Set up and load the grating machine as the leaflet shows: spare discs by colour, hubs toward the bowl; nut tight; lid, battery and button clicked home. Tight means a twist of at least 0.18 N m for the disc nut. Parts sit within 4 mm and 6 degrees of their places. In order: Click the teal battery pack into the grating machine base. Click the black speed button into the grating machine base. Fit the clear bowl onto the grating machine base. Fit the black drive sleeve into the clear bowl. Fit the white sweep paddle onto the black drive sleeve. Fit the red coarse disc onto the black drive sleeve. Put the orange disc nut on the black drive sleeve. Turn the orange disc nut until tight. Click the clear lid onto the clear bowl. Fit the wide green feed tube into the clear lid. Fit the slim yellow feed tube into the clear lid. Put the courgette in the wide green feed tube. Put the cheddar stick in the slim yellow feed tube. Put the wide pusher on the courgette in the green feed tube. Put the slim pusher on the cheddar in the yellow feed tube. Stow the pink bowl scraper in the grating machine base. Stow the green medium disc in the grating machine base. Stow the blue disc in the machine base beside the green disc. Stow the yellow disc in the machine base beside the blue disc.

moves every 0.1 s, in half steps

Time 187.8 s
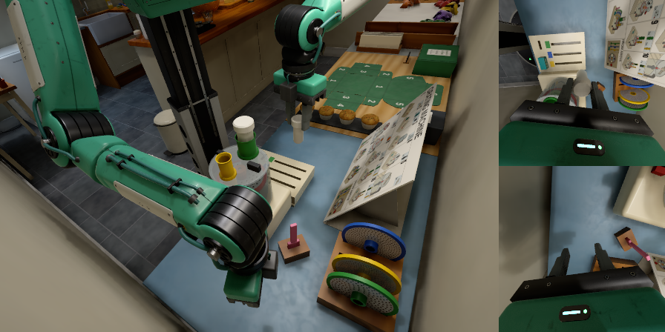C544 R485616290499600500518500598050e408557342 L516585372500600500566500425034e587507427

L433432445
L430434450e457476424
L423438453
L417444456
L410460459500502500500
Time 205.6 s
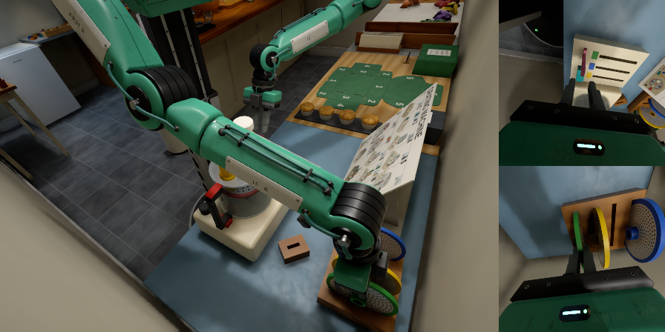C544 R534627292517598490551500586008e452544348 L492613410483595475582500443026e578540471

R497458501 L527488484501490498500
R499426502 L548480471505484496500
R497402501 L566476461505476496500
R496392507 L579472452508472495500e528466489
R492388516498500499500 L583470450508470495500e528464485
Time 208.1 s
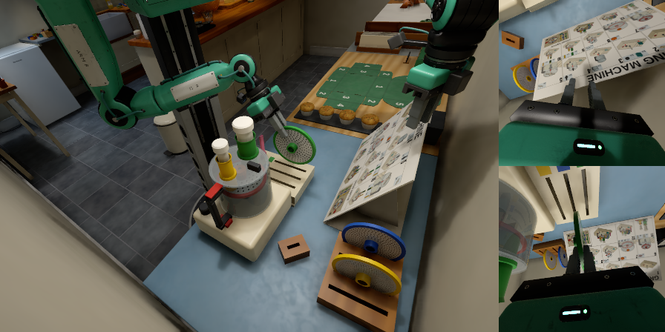C544 R510607391546583468556501583008e394574403 L579583358500600500589500546026e592515449

R480554563496502495500
R485544543498500496500
R491528523
R495512509
hold
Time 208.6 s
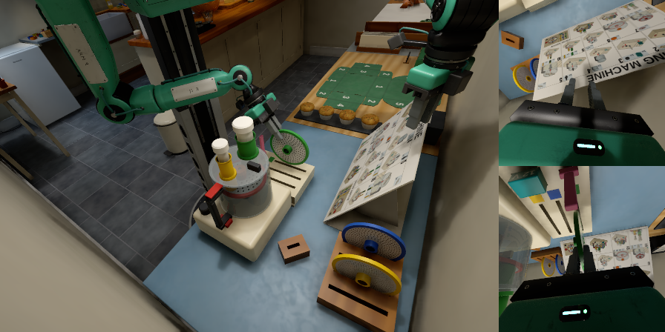C544 R508615399547582467556501583008e390573409 L579583358500600500589500546026e592515449

hold
R498498499498500499500
hold
R497498501
R498500503497500501500
R502504508490500505500
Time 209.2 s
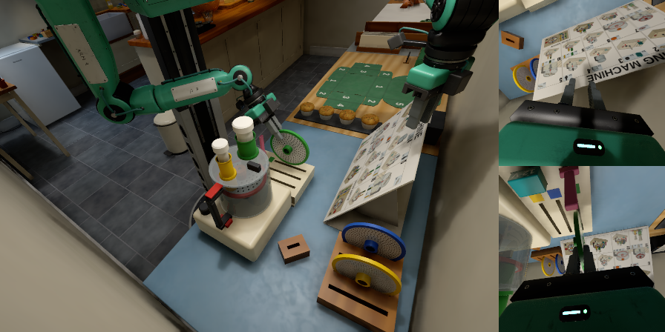C544 R508615399547581466556502583008e390573409 L579583358500600500589500546026e592515449

R505508510486502508500
R507508511488502509500 L497498501
R504512509491500506500e521502501
R501512503
R498510499
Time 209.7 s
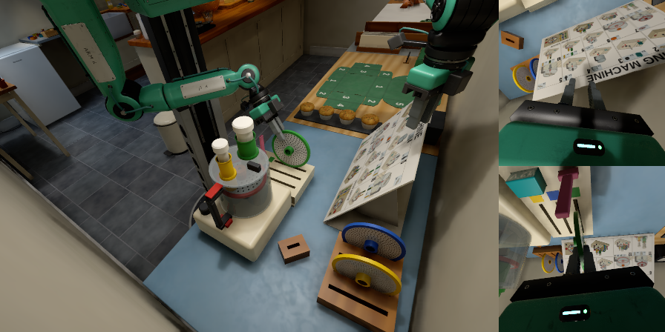C544 R510619401542580458556513582008e395574412 L579583358500600500589500546026e592515449

R499504502500500500500
R499502506
R502502508
R501504506503500499500
R498504499505500496500
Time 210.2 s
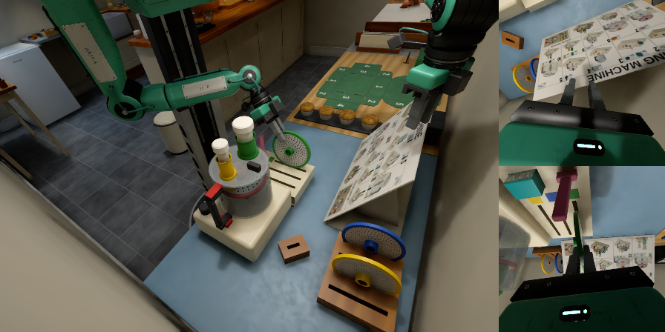C544 R510620402541580458556514581008e396574412 L579583358500600500589500546026e592515449

R491506495510500492500
R487510490515500488500
R488508488514500490500
hold
hold
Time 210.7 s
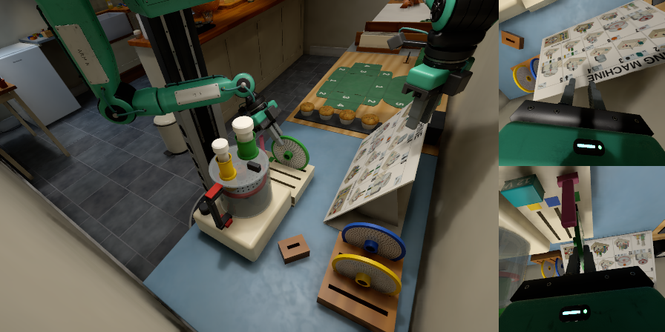C544 R509622399547581465557503582008e391574409 L579583358500600500589500546026e592515449

hold
hold
hold
R497500498
hold
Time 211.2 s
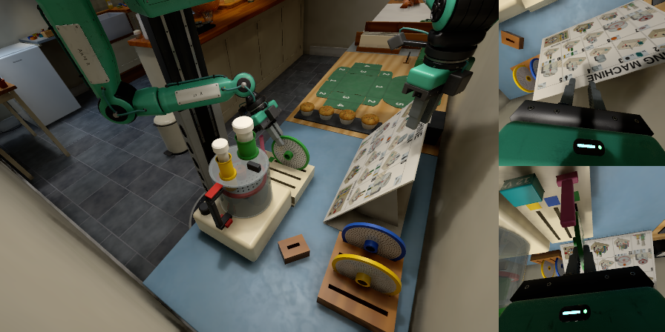C544 R509622399547581465557503582008e391574409 L579583358500600500589500546026e592515449

hold
hold
R496510500501500498500
R496522500
R494528499503500499500
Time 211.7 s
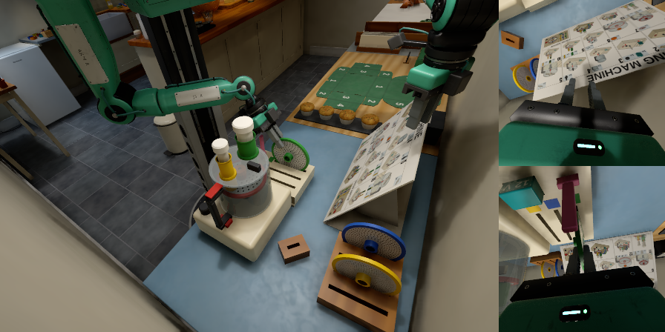C544 R509624399547581465557502582008e390574409 L579583358500600500589500546026e592515449

R495522497
R497512498
R496504500500500500516
hold
hold
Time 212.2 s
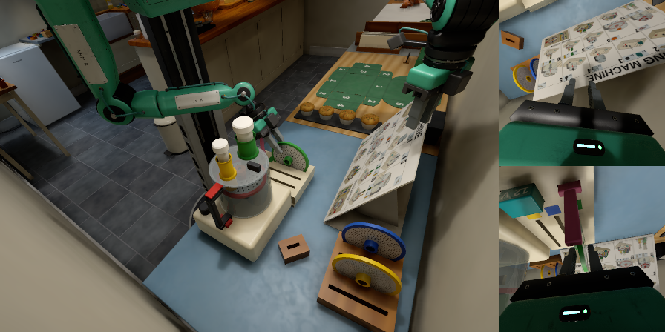C544 R508628399548581467557501582024e390574408 L579583358500600500589500546026e592515449

hold
R499494502 L494498499500498500500
R499478502 L479500489497492498500
R497460501 L463502477491486495500
R496444500e499500494 L446506462486480492500
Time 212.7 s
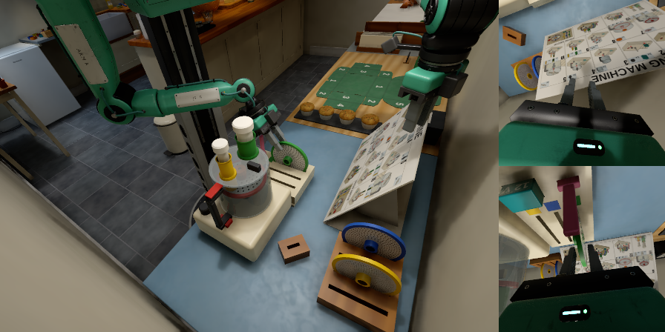C544 R508624399547581466557501582024e390573409 L575583355502600498586500551026e591516447

R496438500 L434512450483474489497
R498446499 L431518444482472487500e470526453
R500462500 L435518438482470487500
R500480500 L442516434482470484500
R497494501 L448518432484470483500
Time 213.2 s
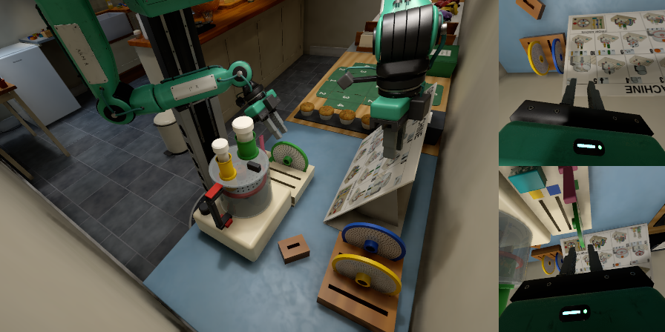C544 R509612399547581467557501582024e390573409 L559588340516598485570500571023e583523435

L453522431486472484500
L461528434486474484500
L471548444490480486500e443524444
L480568457493484489500e444526454
R499498502 L487584471495488492500e447530465
